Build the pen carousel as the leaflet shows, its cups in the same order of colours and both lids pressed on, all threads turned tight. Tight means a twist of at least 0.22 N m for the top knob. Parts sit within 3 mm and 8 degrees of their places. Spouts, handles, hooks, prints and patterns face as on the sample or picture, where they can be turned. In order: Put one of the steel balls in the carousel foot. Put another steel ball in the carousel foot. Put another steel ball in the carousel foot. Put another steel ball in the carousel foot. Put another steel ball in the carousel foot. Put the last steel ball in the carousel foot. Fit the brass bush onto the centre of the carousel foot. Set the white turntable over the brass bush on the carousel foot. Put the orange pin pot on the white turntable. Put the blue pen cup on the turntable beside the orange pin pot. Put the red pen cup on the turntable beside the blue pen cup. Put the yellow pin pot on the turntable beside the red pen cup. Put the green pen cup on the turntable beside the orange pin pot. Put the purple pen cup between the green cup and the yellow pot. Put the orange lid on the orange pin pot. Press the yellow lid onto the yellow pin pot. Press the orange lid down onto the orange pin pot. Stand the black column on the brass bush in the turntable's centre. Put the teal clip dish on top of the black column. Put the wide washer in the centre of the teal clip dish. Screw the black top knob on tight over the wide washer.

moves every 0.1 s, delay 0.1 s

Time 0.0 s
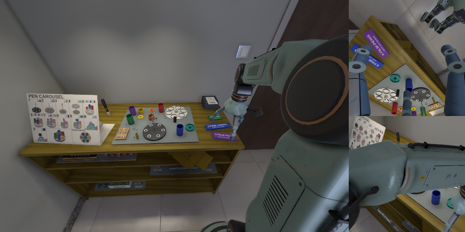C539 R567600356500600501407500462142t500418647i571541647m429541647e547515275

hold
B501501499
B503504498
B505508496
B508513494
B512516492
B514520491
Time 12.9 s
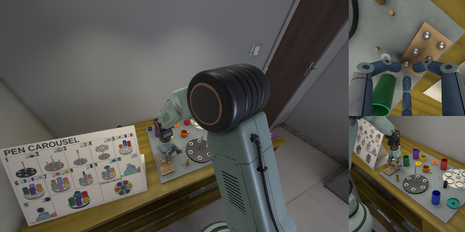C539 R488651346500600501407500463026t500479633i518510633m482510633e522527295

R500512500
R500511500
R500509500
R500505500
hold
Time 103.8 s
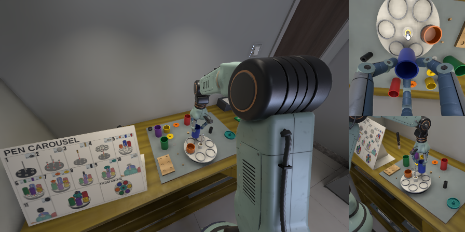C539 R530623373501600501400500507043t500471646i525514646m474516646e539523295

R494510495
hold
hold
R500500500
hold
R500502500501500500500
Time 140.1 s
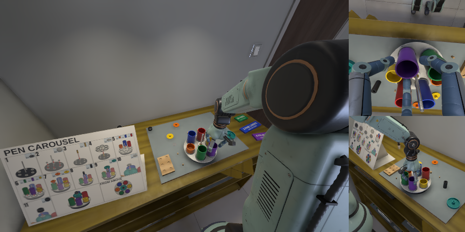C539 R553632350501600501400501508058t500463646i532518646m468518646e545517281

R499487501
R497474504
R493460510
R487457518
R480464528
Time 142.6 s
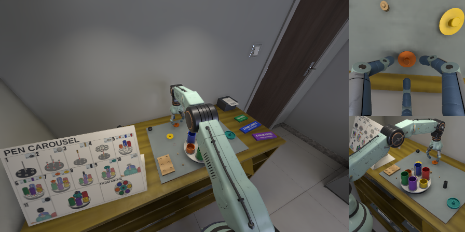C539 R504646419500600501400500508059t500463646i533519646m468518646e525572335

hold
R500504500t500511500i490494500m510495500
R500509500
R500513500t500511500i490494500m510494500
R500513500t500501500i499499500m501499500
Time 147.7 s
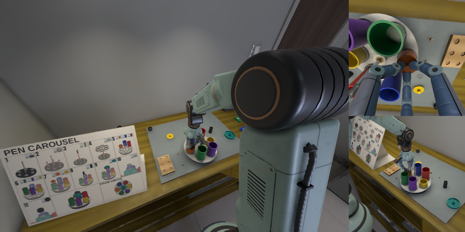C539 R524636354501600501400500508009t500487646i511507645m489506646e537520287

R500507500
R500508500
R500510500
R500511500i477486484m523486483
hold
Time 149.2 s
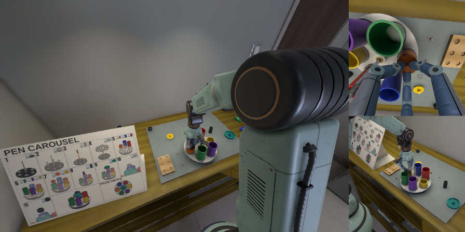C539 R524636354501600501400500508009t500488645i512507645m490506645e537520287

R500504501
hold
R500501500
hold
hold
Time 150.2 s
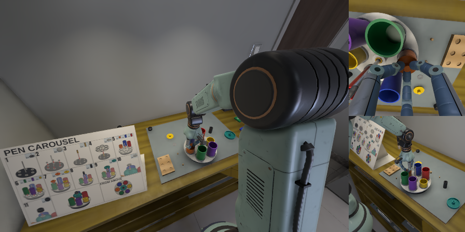C539 R524636354501600501400500508012t500486646i513508646m488507646e537520288

Ri503502499m497502499
hold
Rt500498501i502501501m497502501
Rt500497501i502501501m497502501
R500495500t500497501
R500487500m498501501
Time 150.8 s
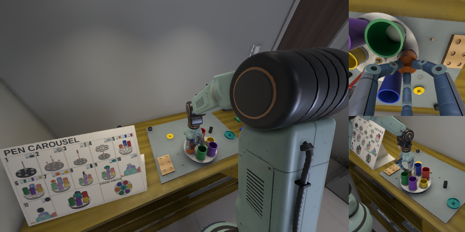C539 R524637354501600501400500508022t500481646i516510646m484510646e537520288

R491481507500501500500i501500501
R478479517500503500500
R468485526500504500500
R464496531500505501500
R465506534500506501500
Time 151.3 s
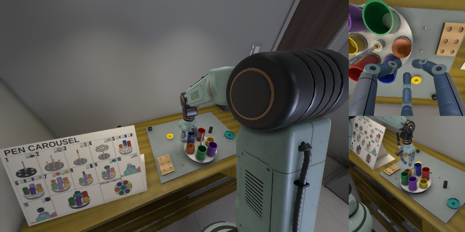C539 R514628363501600501401501512025t500480646i518510647m482511647e534523292

R468512537500506501500
R472517537500506500500
R475522536500507500500
R477526532501506501500
R479529528501505501500
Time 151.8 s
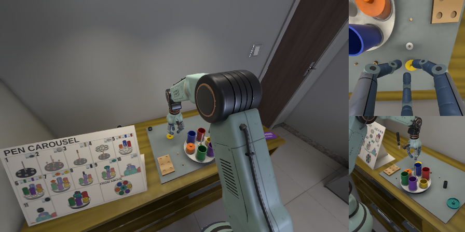C539 R499635380501600500403501523025t500480646i518510647m482511647e526534307

R485525519501504501500
R492520510
R498511504
R500505500
hold
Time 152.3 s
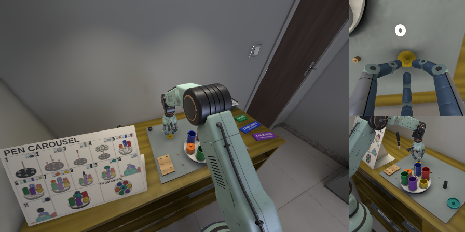C539 R493646389500600500404500528025t500480646i518510647m482511647e521545317

R500500500
hold
R500503500
R500508500
R500512500
R500512500
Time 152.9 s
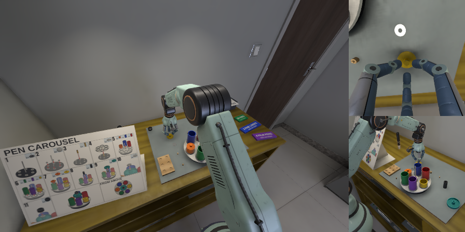C539 R492648389499600501404499528025t500480646i518510647m482511647e521546317

R500510500
R500509500
R500506500
hold
R500500500
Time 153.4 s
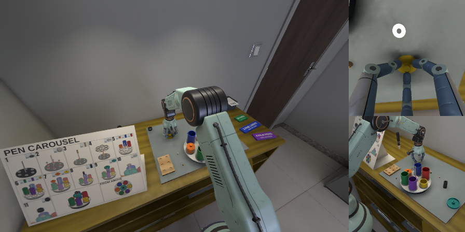C539 R493653389500600501404499528025t500480646i518510647m482511647e520548319

hold
Ri498499500m501499500
Rt500504501i495497500m504497500
hold
Rt500505500i495497500m505497500
Rt500506500i495497500m505497500
Rt500506500i495497500m505497500
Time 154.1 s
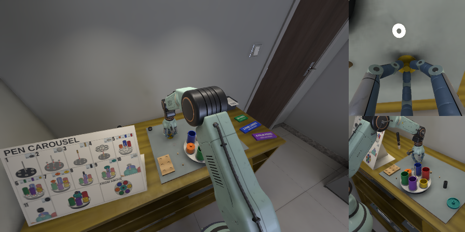C539 R493653389499600501404499528015t500484647i513507647m487508647e520548319

Rt500504498i494496497m506497497
Rt500512493i484491489m516491490
Rt500519488i475486481m524486482
R501495500t500521487i474485480m526485480
R502486500t500520488i475486481m525485481
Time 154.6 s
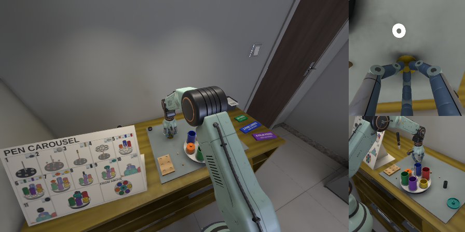C539 R493653389499600501404499528010t500487646i510506646m489507646e520548319

R507473498
R514461495
R522454492
R529457489
R533462488
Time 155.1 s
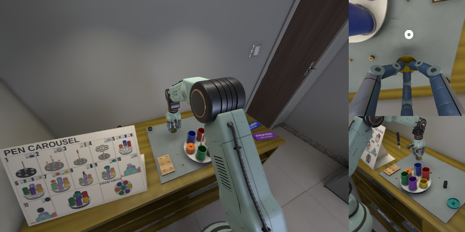C539 R500635387499600501404499528009t500487646i510506646m489507646e525539312

R537466487
R541469486
R543472485
R545477484
R546482484500500499500
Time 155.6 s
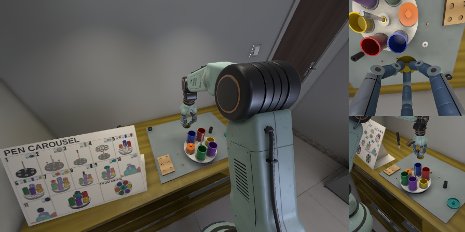C539 R524617378499600501404499528009t500487646i510506646m489507646e537525297

R547488484
R549494483
R547506483
R544518484
R534529488
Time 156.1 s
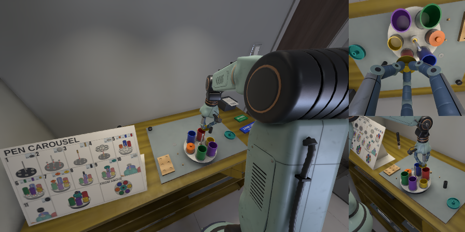C539 R547616370499600502404499528009t500487646i510506646m489507646e544520289

R523537492
R512534496
R505525498
R501514499
hold
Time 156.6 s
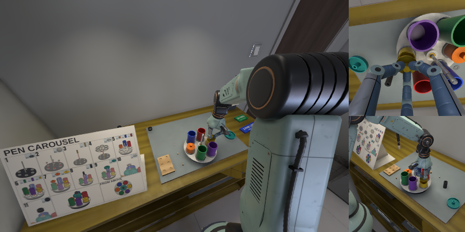C539 R556632366500600501404500528009t500487646i510506646m489507646e547522293

hold
hold
R499502500501500500500
R499505499
R500507499
R500508500i475487482m524484481
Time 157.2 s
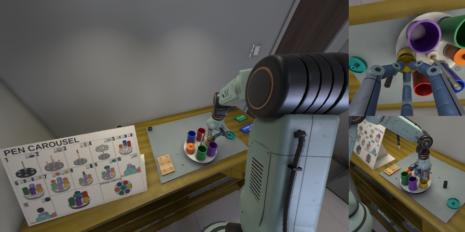C539 R556633366500600502404500528009t500487646i510506646m489507646e547522294

R500508500
R500507500
R500506500
R500506500
R500508500
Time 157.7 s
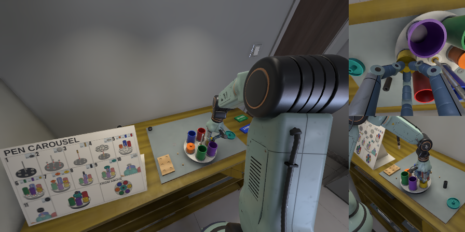C539 R556637366500600502404499528009t500487646i510506646m489507646e547523296

R500510500
R500510499i476486482m525486482
R500510499
R500507500
R500503500
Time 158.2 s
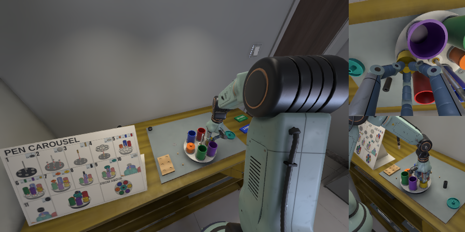C539 R556637367500600503404499528009t500487645i510506645m489507646e547524296

R500500500
R500498500
R500496499
R500495500
hold
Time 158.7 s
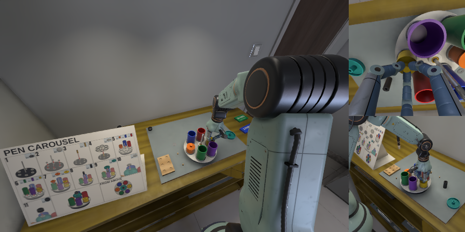C539 R556636366500600502404500528009t500487646i510506646m489507646e547523295

R500499500
hold
hold
R500503500
R500506500
R500505501
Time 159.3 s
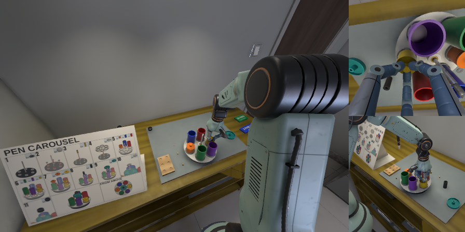C539 R556636366500600502404500528009t500487646i510506646m489507646e547523295

hold
R500500500
R499499500
hold
hold
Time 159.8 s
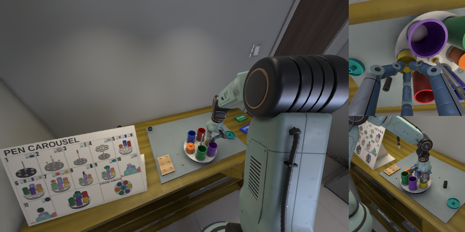C539 R556637366500600502404500528009t500487646i510506646m489507646e547523296

hold
Rt500510495i486492492m513492492
Rt500501500i499500500m501500500
Rt500498500i502501500m498501500
Rt500496500i503502500m497502500
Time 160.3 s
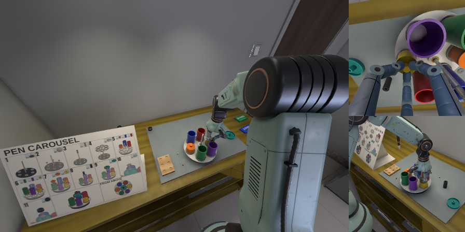C539 R556637366500600502404500528012t500486646i511507647m487508647e547523296

Rt500494499i506503499m495502499
Rt500494500i506503500m495502500
Rt500497500
Rt500499501
R500495500
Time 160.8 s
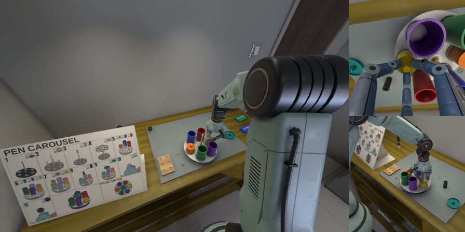C539 R556637366500600502404500528025t500479646i518510646m482510646e547523296

R500487500
R498474499
R494460498500499500500
R486454495500497500500
R478456492500496500500
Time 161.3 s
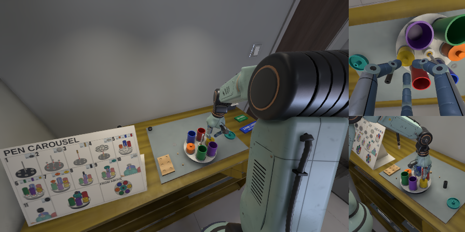C539 R554626366500600502404500528026t500479647i518511646m482510646e546520290

R468466488499494500500
R459481484499492500500
R456499483499492500500
R457516483499492501500
R464529486499493501500
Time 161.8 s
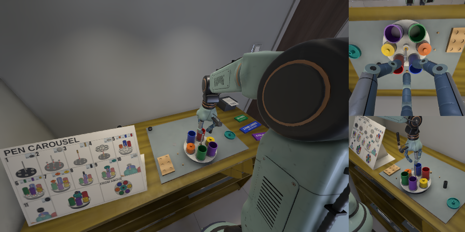C539 R537612359501600502401500516026t500479647i518511646m482510646e542516278

R475536490499495501500
R484534494
R493524497500499500500
R498513498
R500506499
